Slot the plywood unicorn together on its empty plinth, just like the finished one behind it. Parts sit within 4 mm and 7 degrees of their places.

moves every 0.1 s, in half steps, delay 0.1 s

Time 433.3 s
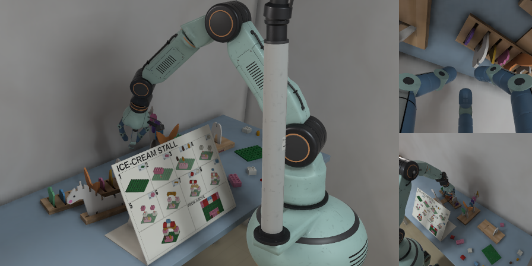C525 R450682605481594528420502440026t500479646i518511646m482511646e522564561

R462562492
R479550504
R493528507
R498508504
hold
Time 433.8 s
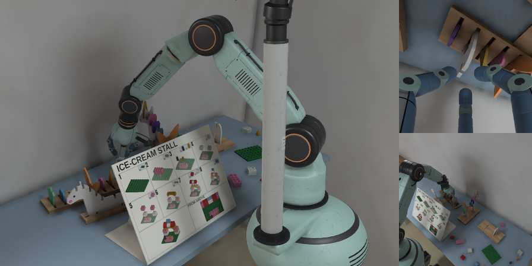C525 R445693605481594527420501440026t500479646i518511646m482511646e514572563

hold
hold
R497514506
R494530511
R491538514
R491536511t500504500i496498500m504498500
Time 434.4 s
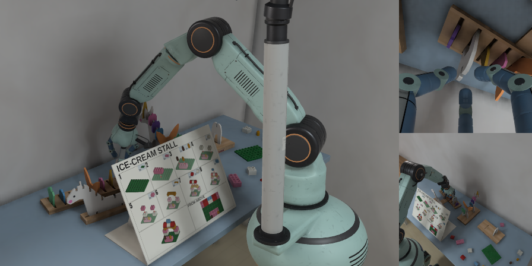C525 R444698606481594527420501440026t500479646i518511646m482511646e512576565

R493526507
R496516504t500504500i496498500m504498500
R499508501t500504500i496498500m504498500
Rt500504500i496498500m504498500
Rt500504500i496497500m504497500
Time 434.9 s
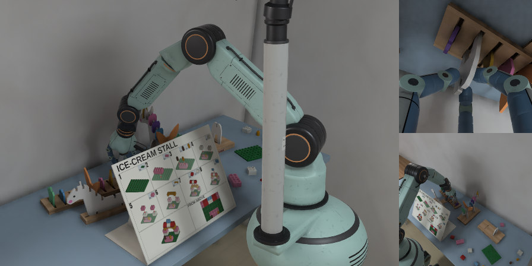C525 R443703608481594527420501440013t500485646i513508647m487508647e510580566

Rt500504500i496497500m504497500
Rt500504500i496497500m504497500
Rt500499500i500499500m505497500
Rm505497500
Ri501500499m506496499
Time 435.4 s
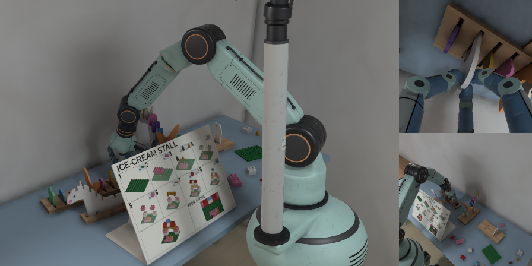C525 R443703607481594527420501440007t500486647i510506647m492505648e510580566

R500498500t500513494i486492491m512492491
R500488500t500524487i473485481m523486480
R500474500t500531480i467481470m530481469
R500456500t500528481i469482472m530481469
R501436501
